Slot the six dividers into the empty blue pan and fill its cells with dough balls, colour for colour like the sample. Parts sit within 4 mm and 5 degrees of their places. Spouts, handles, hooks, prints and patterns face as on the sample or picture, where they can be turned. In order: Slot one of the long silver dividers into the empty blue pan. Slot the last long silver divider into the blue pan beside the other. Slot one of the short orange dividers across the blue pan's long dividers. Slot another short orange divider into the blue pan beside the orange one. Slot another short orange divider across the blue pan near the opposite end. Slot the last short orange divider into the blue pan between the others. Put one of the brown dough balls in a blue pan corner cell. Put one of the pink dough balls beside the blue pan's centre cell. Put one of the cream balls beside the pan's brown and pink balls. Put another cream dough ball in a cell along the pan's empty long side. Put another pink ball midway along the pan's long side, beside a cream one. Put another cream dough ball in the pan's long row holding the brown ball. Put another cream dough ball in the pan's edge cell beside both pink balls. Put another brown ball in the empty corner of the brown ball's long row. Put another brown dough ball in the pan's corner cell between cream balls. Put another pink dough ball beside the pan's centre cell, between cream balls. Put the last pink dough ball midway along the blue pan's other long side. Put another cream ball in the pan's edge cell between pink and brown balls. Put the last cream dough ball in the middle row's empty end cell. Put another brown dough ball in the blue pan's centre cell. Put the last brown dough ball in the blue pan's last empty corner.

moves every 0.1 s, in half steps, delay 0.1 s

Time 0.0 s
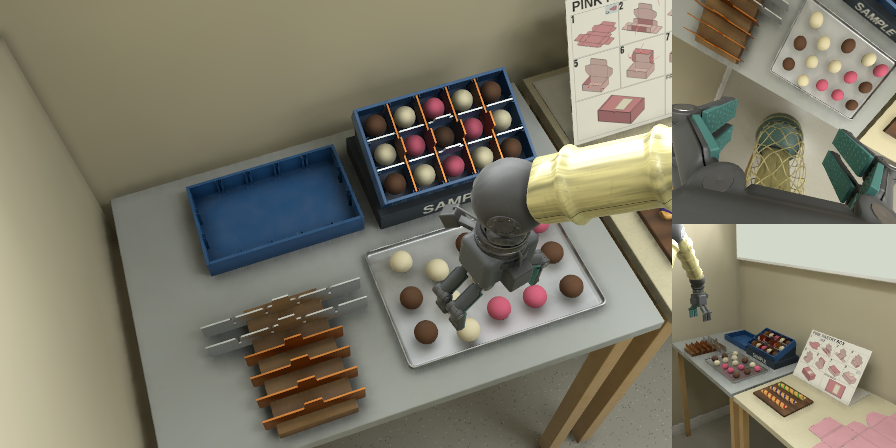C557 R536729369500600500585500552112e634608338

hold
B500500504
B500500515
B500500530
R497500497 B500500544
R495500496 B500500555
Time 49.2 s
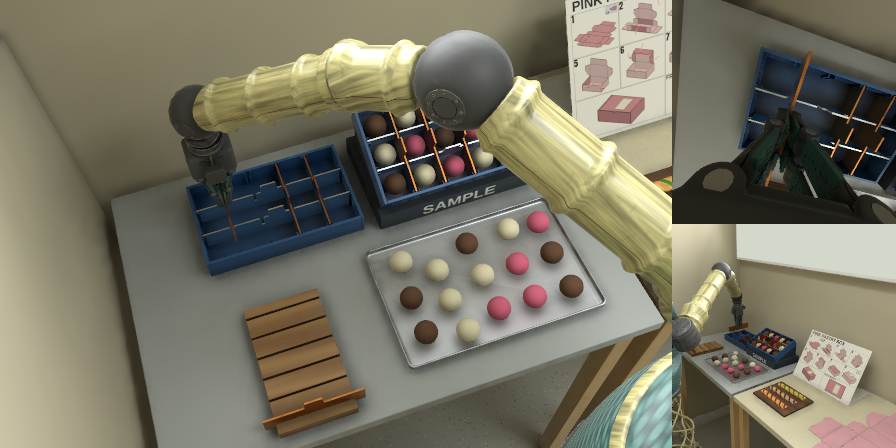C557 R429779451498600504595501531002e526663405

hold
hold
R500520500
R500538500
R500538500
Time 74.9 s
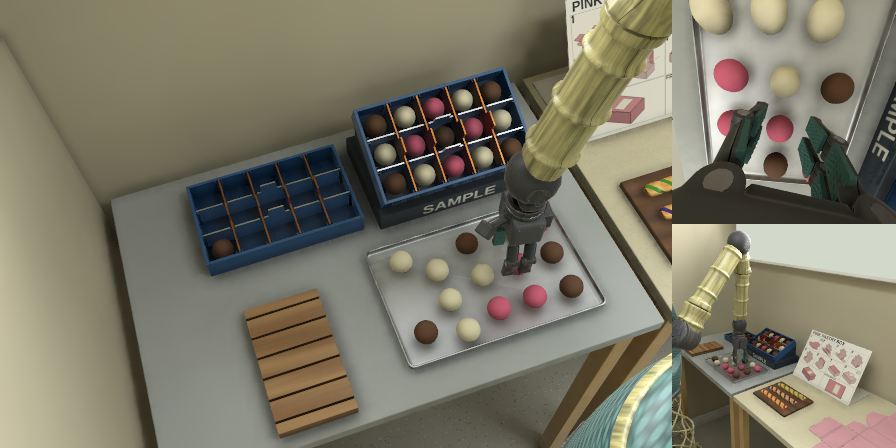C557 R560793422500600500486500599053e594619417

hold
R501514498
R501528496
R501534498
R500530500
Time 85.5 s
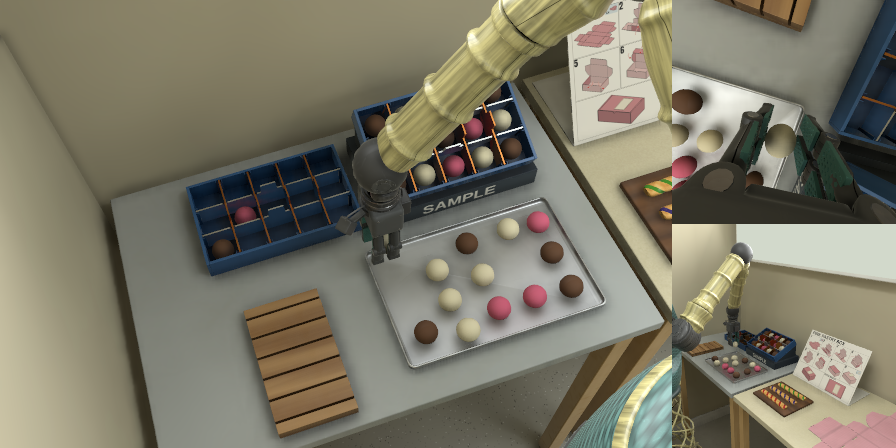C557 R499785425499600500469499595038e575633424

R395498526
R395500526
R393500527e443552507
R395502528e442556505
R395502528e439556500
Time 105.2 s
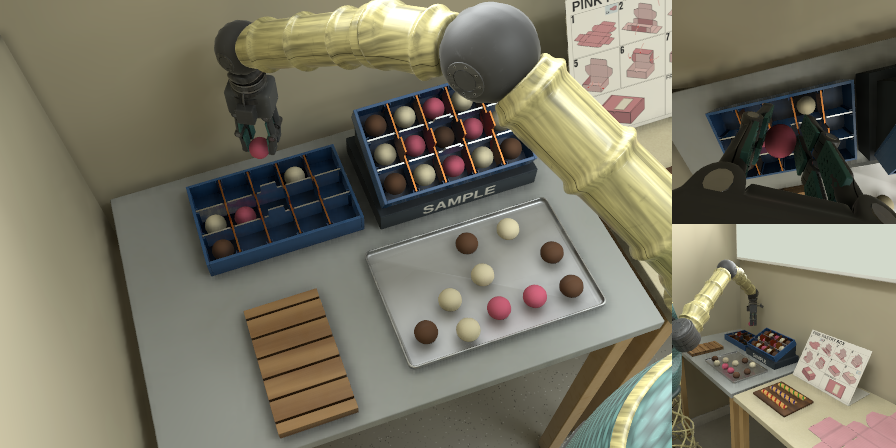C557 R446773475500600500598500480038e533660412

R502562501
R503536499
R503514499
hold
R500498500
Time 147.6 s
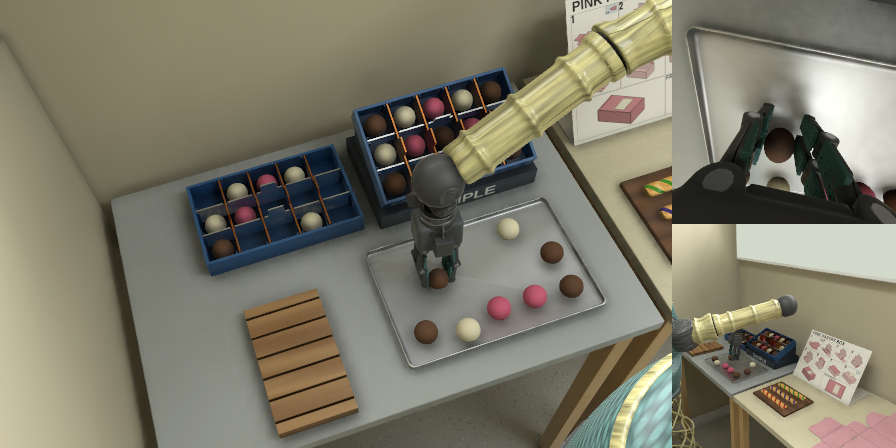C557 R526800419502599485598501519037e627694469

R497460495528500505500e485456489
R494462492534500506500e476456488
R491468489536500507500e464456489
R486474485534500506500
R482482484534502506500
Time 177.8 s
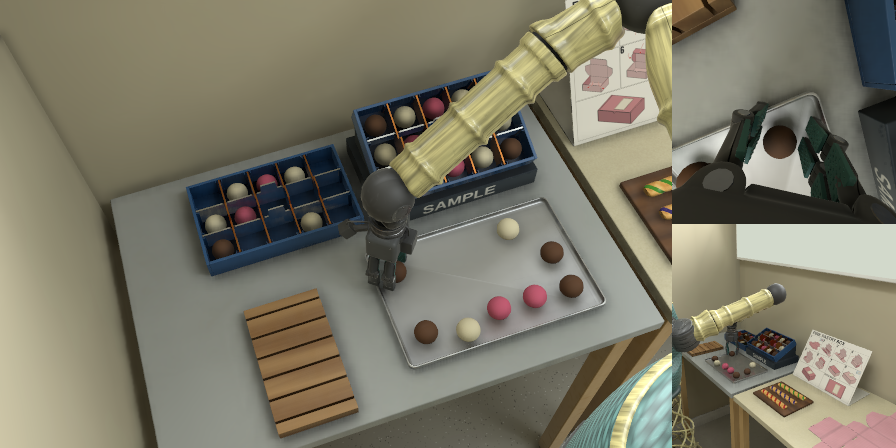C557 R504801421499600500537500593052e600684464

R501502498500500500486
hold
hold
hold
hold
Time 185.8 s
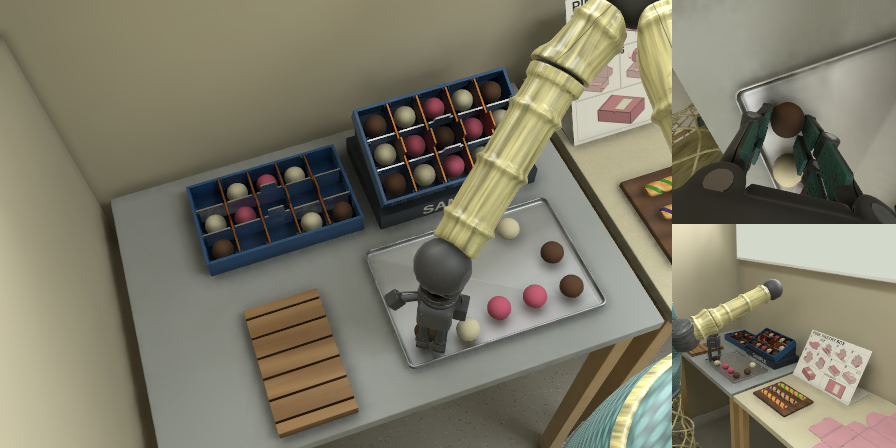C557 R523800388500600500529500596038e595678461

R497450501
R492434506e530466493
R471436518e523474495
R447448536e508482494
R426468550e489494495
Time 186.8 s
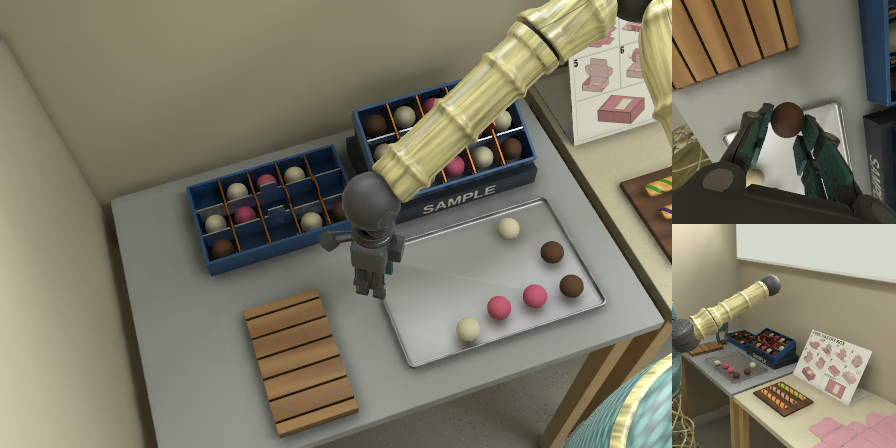C557 R493783410500600500529500596038e591674458

R412500560e452520493
R412500560e450520491
R411500562e449522490
R411500562e447522488
R412502560e443528486
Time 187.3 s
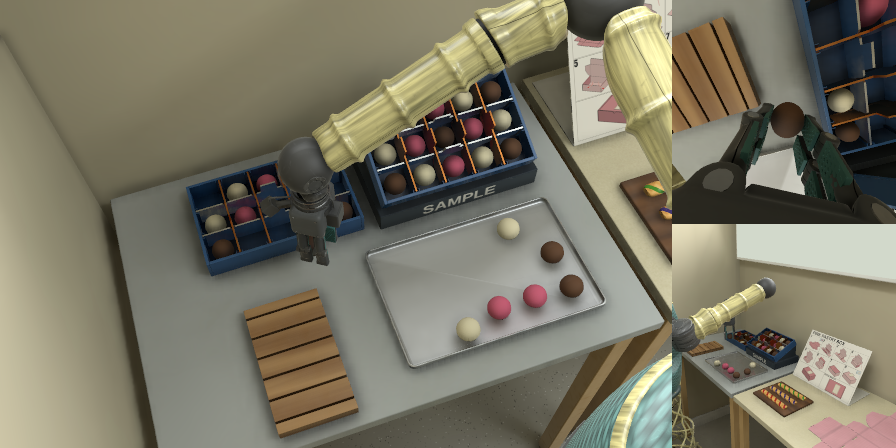C557 R471783425501600499529500596038e580679457

R411502562e442530484
R411502562e439530481
R411500562e436534478
R412500560e432538475
R412500560e428538469
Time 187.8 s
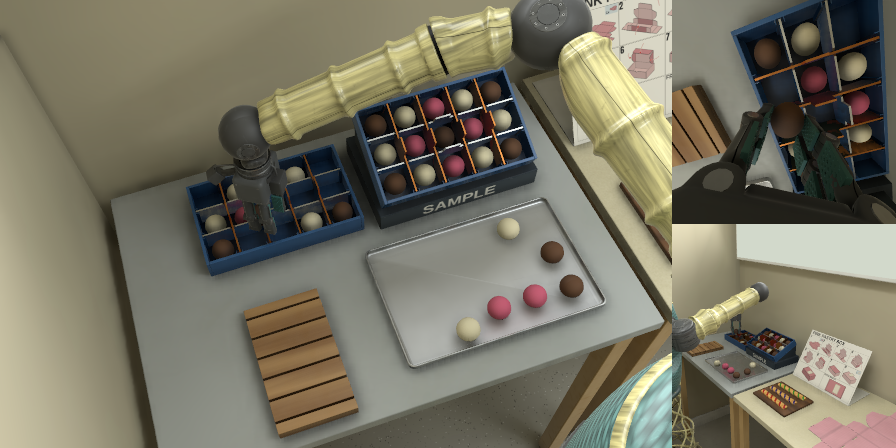C557 R447783442501600499529501596038e563687452

R411500562e428538463
R414502561e421548458
R420510555e425550453
R433516546e430552455
R458522527
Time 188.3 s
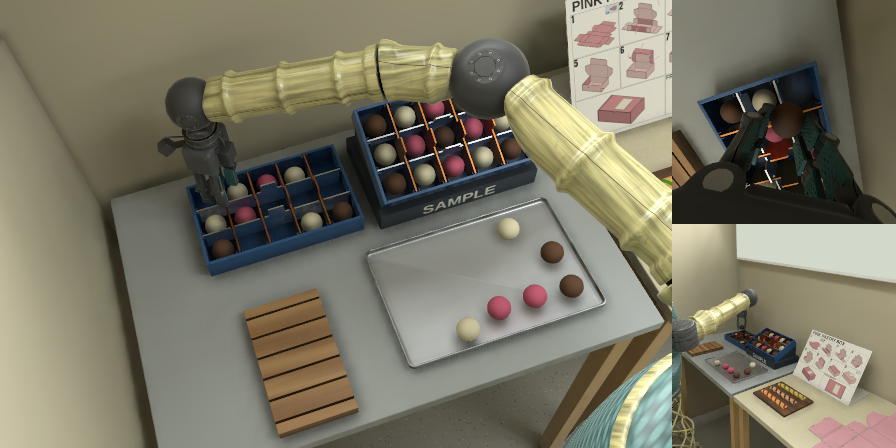C557 R424784459500600499529501596038e542700441

R482524511
R494514505
R499504502
hold
hold
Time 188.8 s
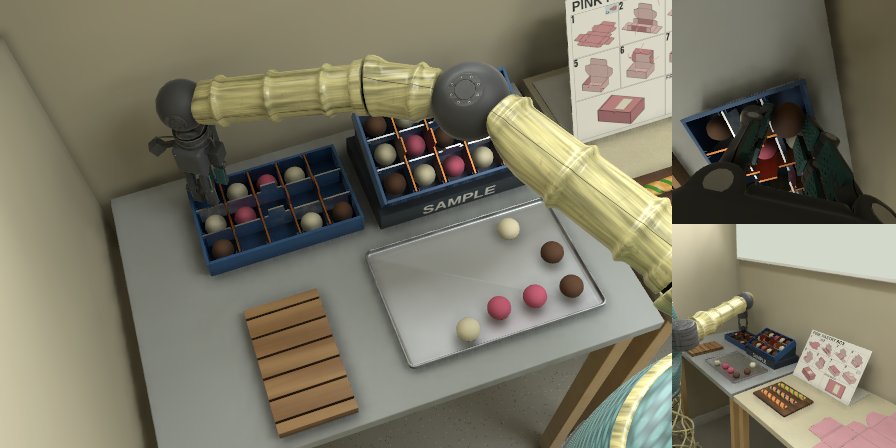C557 R420788461500600500529500596038e536707437

hold
hold
hold
R502500501
hold
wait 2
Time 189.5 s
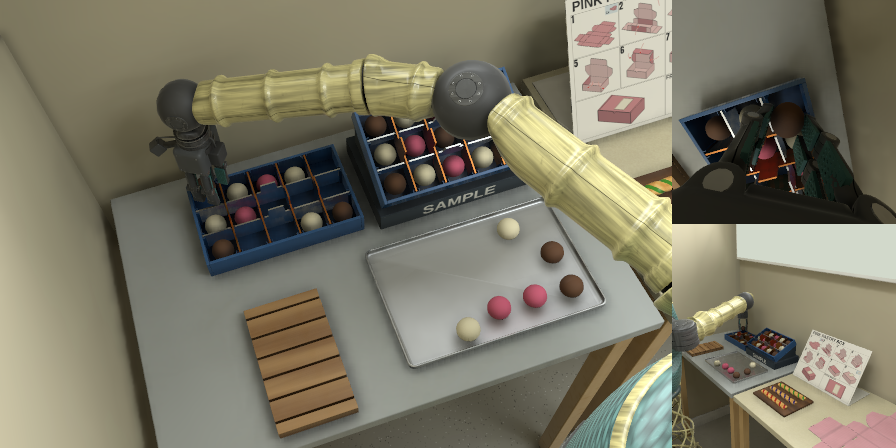C557 R420788462500600500529500596038e536706437

R498508499
R496518499500502500500
R496524499
R498520499
R500512500
R500506500500500500528
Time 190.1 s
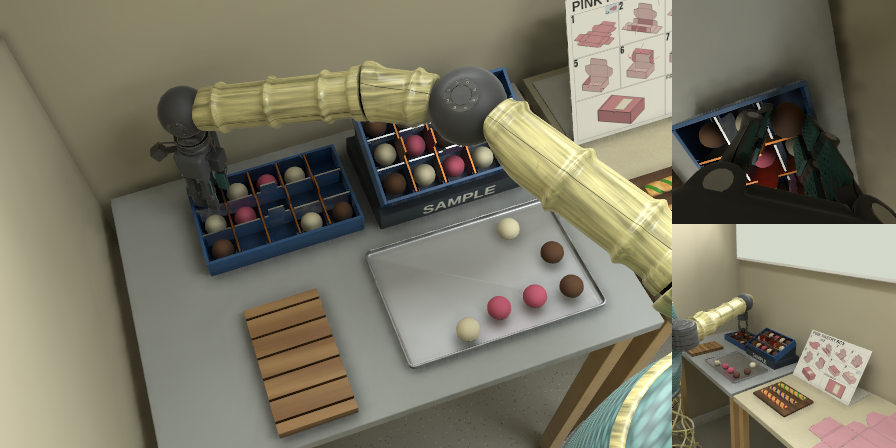C557 R420792462500600500530500596038e535709436

hold
R501500498
hold
R500496500
R500488500
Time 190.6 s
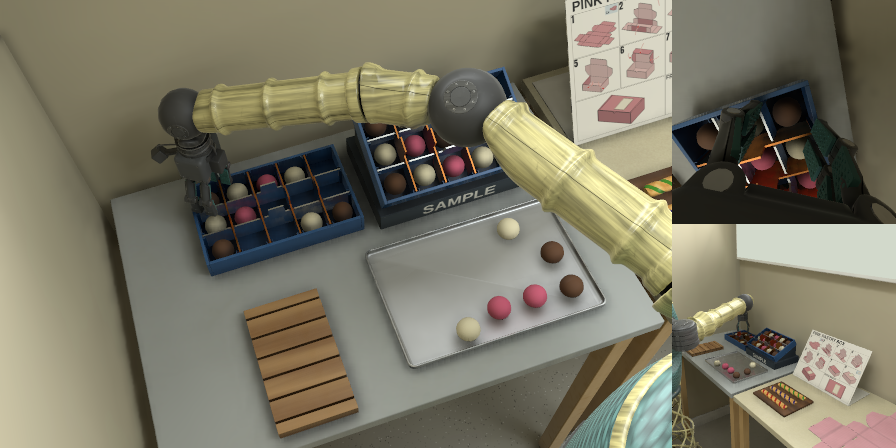C557 R420793461500600500530500596066e535709436

R500478500
R500460500
R501448498
R501454498e510482503
R503472499e505492504
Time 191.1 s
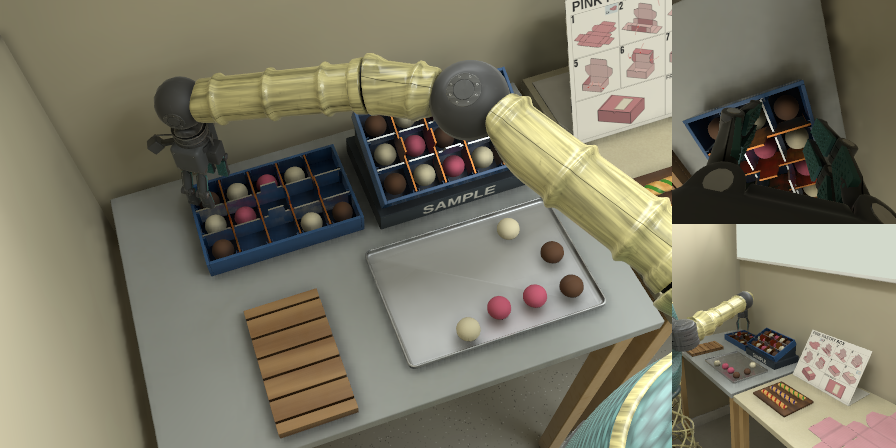C557 R420783461500600500530500596066e536704436

R499488502
hold
hold
R501498498
hold
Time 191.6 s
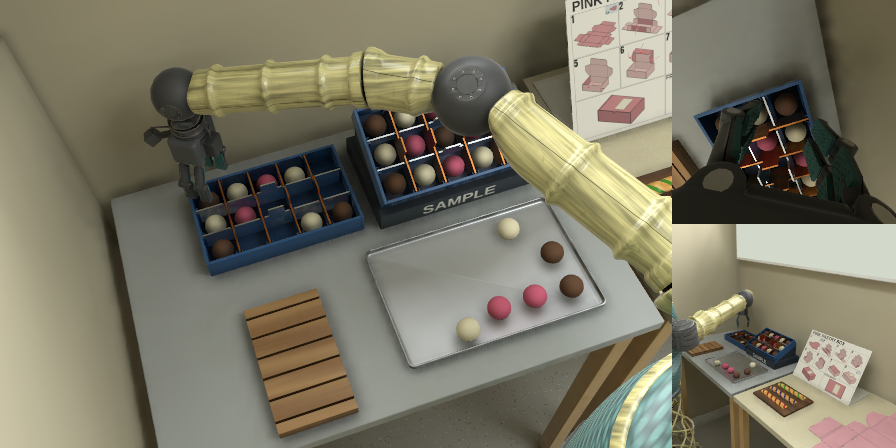C557 R420781462500600500530500596066e536703436

hold
B496500500
B484500500
B468500501
B457500503
B453500503
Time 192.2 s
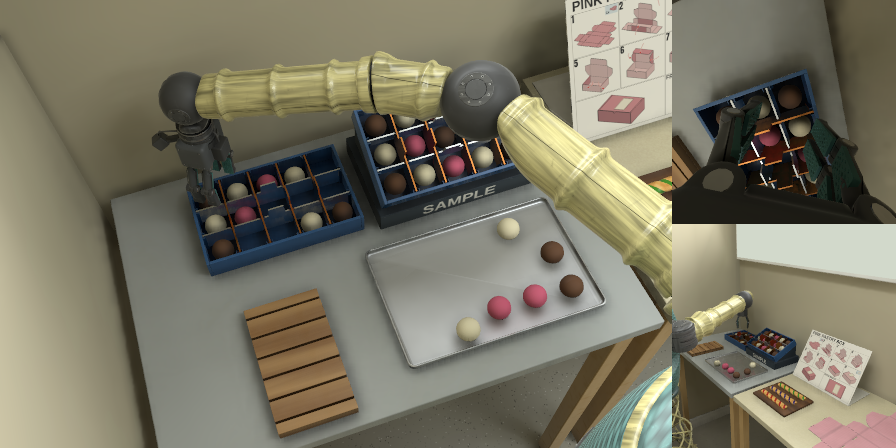C557 R425783459501600499530501595066e542703431

B456500503
B465500502
B481500501
hold
hold
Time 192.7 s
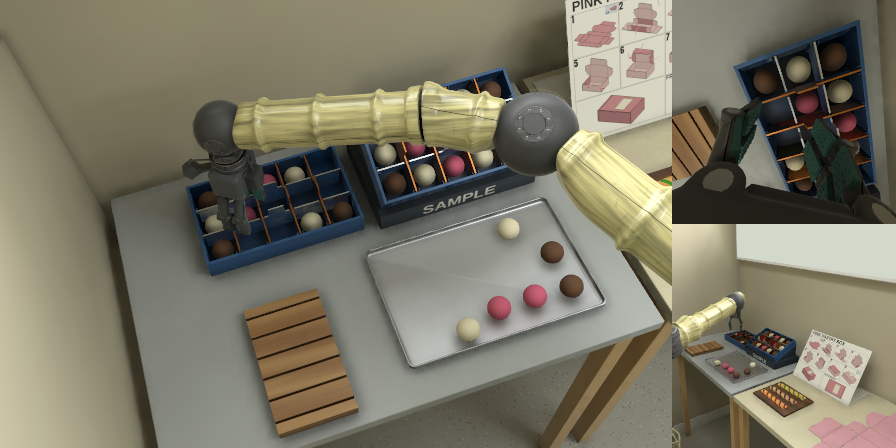C557 R439781442500600500529500596066e555703417

hold
hold
hold
hold
hold
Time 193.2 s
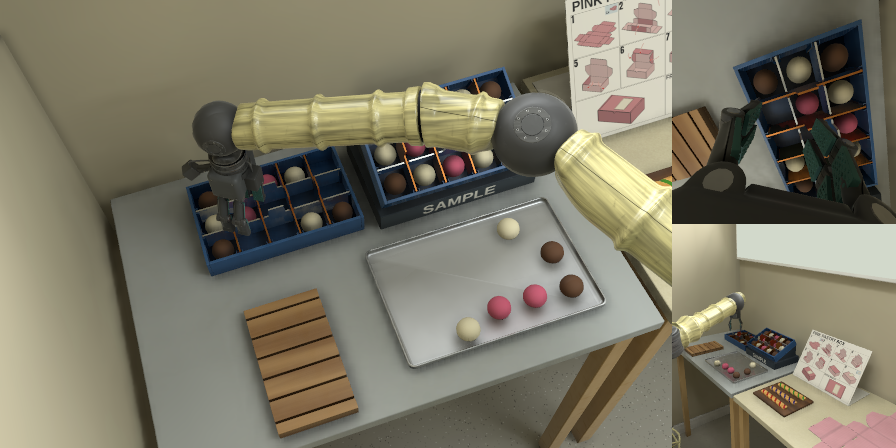C557 R439781442500600500529500596066e555703417

hold
hold
R503500499500500500486
R512500495500502500500
R526498489500504500500
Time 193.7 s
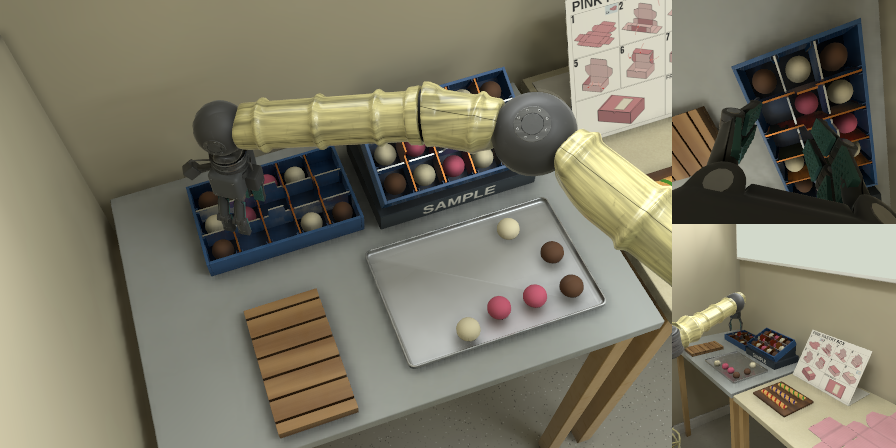C557 R439781442500600500530500596062e555703417

R548498481500510500500
R572500472500514500500e569460549
R589500465500518500500e586454552
R598500462498522499500e588456548
R600500460498524499500e590452541
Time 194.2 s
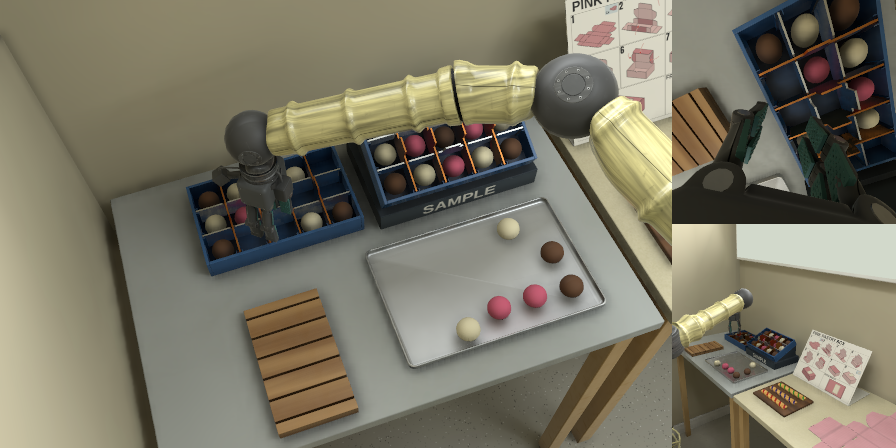C557 R457781435500600501542499591052e576691430

R601500458498526499500e585456535
R603500459498526499500e585460531
R602500461498528499500e580464525
R600500460499528497500e578466520
R600500460499528497500e575466515
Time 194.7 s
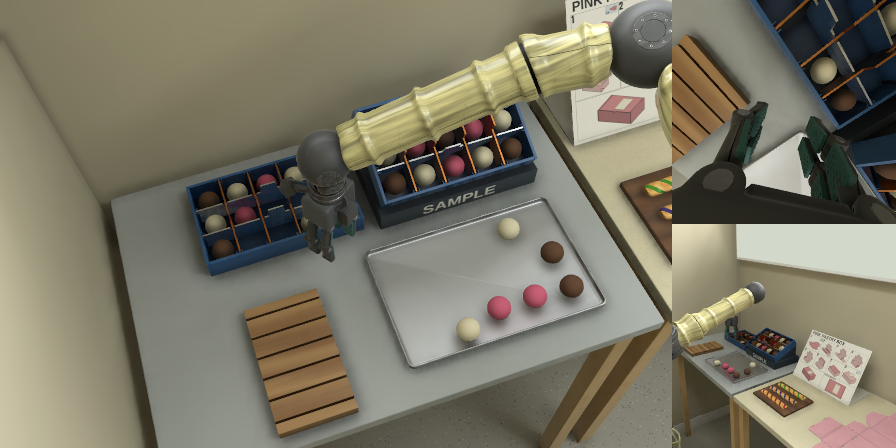C557 R483782425499600501561500579052e595681437

R603500459499528497500e576468513
R601500458498528499500e576472511
R600500460498528499500e575474509
R600500460499528497500e573476506
R602500461499528497500e576480505
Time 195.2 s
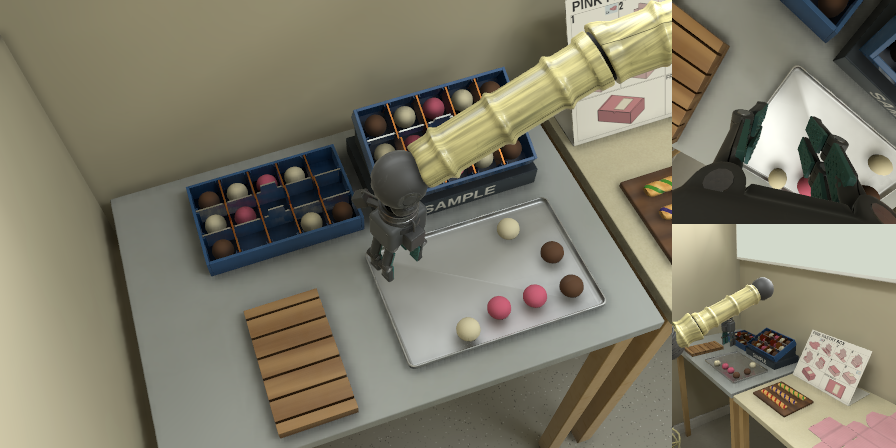C557 R511782414499600500580501560052e617672440

R600500460499526497500e574484504
R600500460499524497500e575486502
R600502460499524497500e575490501
R598506462498522499500e574492498
R592514462498518499500e566504502
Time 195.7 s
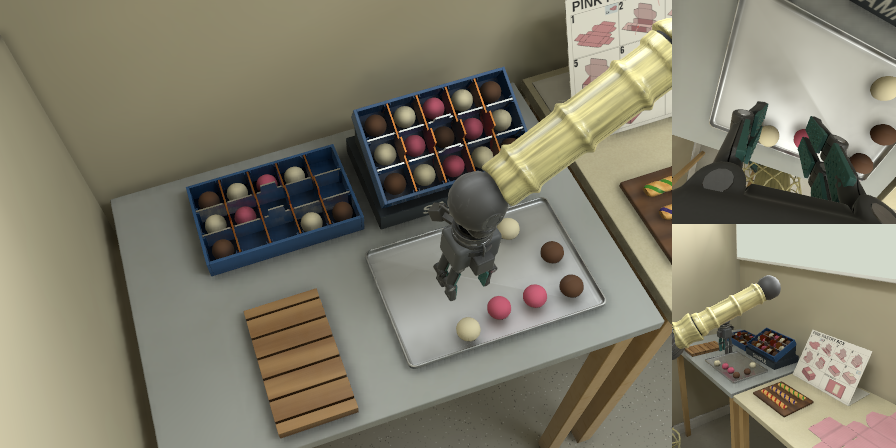C557 R539782403499600500592500539052e638668441

R567530473501510498500e538514506
R540544485e510518507
R517542493e493518508
R505530497
R501514498
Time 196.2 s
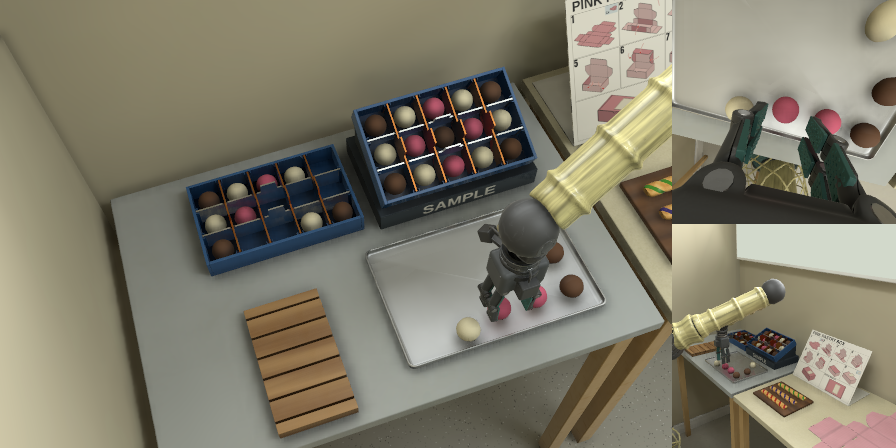C557 R555790397500600500595500531052e647671442

R498504499
hold
hold
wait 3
R499500497
hold
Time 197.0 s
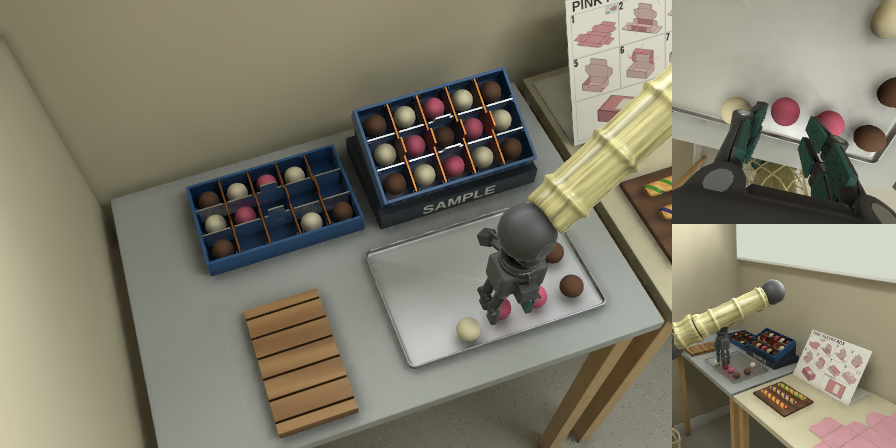C557 R555792397500600500595500531052e646671443

hold
hold
R499512497
R499526497
R499534497
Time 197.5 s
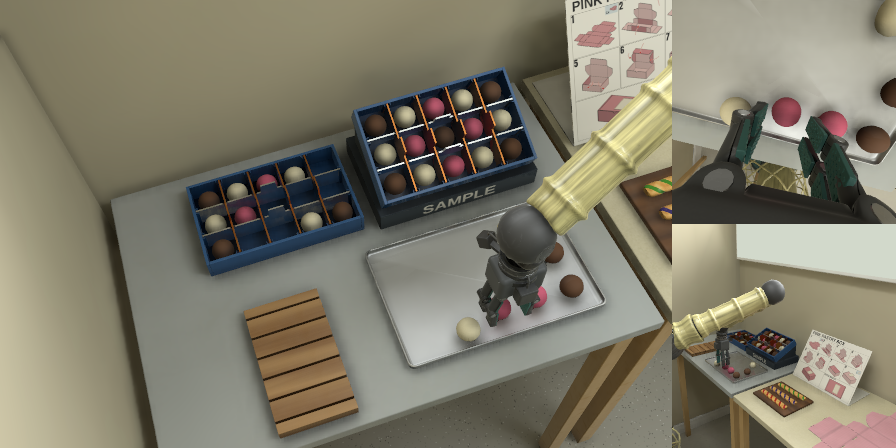C557 R555794396500600500595500531052e645672443

R499532497e485520508
R501522498
R500512500
hold
hold
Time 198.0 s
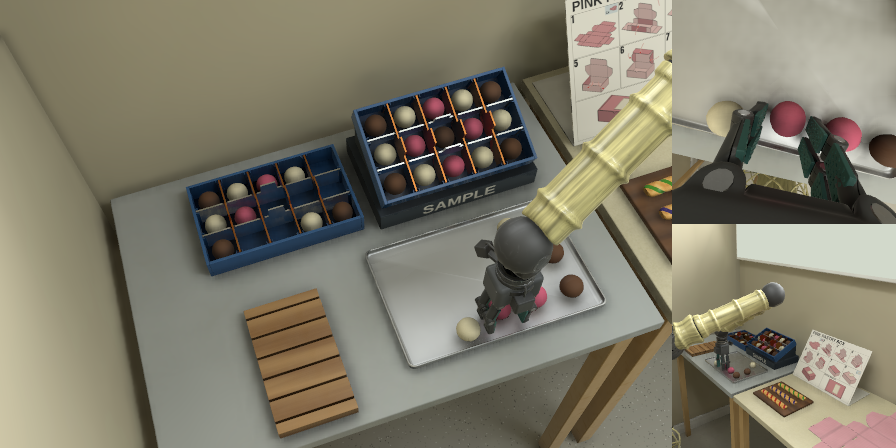C557 R554801396500600500595500531052e641675444

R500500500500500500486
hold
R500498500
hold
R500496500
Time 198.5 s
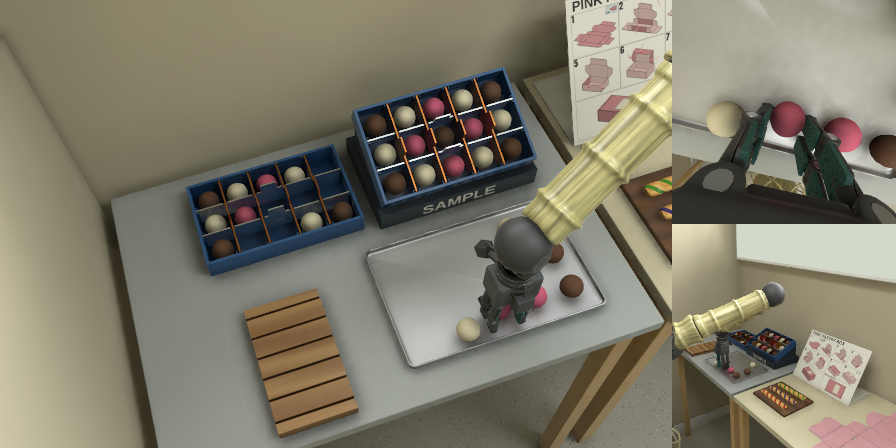C557 R554801396500600500595500531040e642675444

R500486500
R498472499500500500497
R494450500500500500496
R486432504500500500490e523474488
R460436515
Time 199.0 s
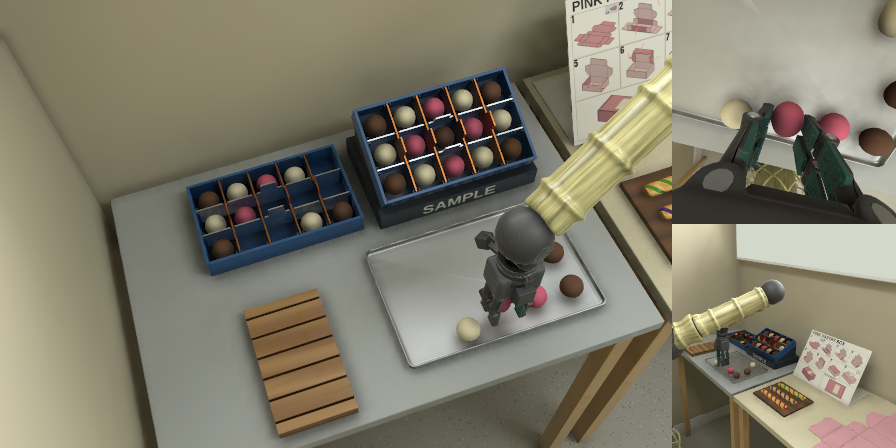C557 R554792397500600500595500531038e644672443

R432452529
R410474539e441490494
R401490542e431506499
R400498544502500501503e423508497
R435500528
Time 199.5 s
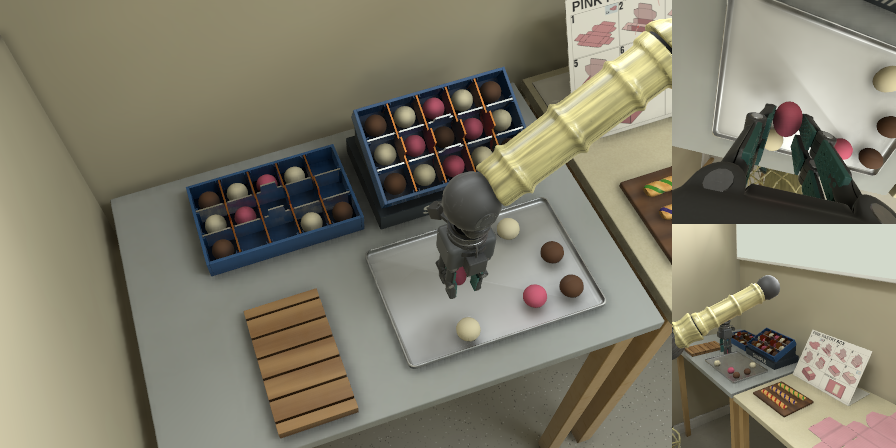C557 R532783406501600500595500531032e634668441

R477500507
hold
R504500499499500502500
hold
hold
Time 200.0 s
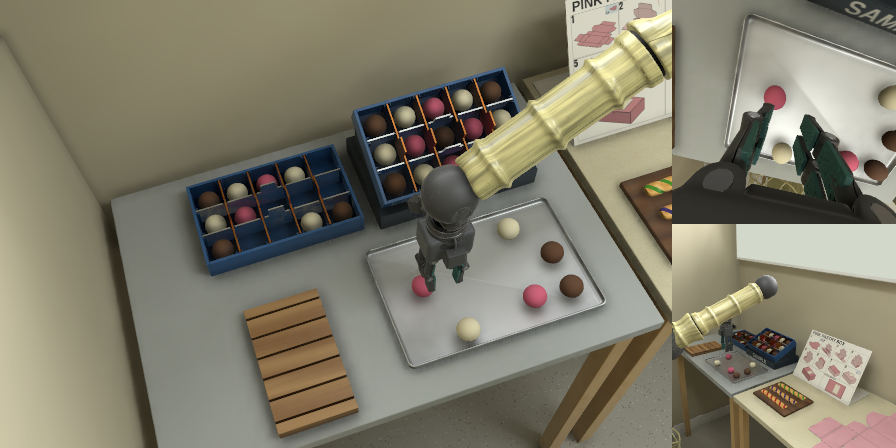C557 R527783408500600500595500531038e628669441

hold
hold
hold
hold
hold
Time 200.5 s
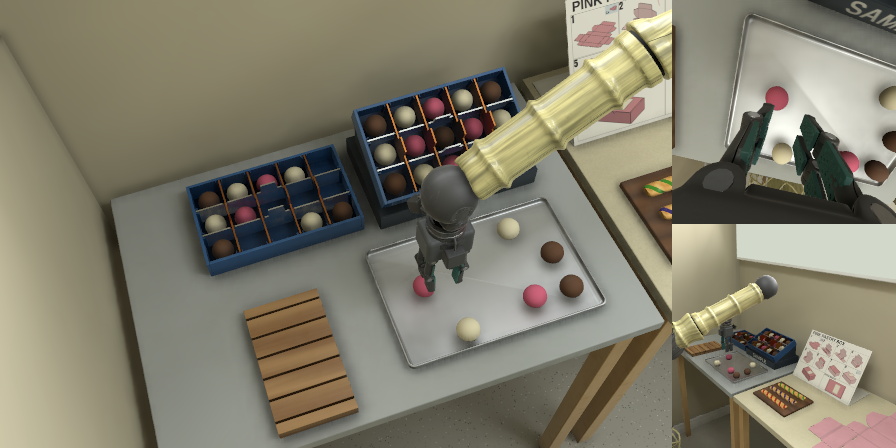C557 R527783408500600500595500531038e628669441

R491500503500504500514
R479504508500510500500
R462508513500518500500
R452510520500526500500e458508495
R447510521500532500500e453510496
